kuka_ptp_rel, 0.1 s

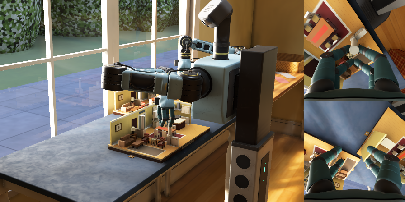R joints 86 81 -70 115 -84 104 94, 401 -361 200, 0 0 -100, -50 86 0, 57, tips 19 -36 131, 19 37 131, -19 36 131, -19 -36 131. L joints 96 29 -97 134 -89 83 -116, 275 41 106, -2 -1 -100, -76 65 1, 9, tips 18 12 130, 19 -13 131, -19 -6 128, -19 6 128. Torso joints 646. Base. Camera -562 1486 671, 51 -82 -27, -84 -54 1

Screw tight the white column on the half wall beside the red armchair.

R: GRIP(56.9)
L: PTP_REL {A1 -0.20, A2 -0.78, A3 0.38, A4 -0.74, A5 0.21, A6 0.40, A7 -9.96}
L: GRIP(0.0)
